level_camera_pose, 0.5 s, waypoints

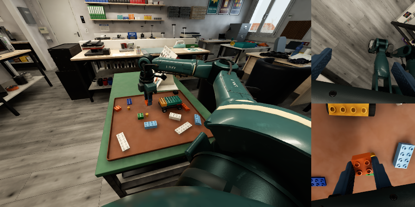R -40 341 470, 0 100 0, 49 0 -87, 30. L -407 270 -142, 0 100 1, 71 -1 70, 110. Base. Head -44 37. Camera 1293, 0 60 80, 100 0 0
R490585367500600500549500413030 L398567214500600501571499570110 B500500500 E500500

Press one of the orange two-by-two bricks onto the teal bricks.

R519581384500600499530499405000
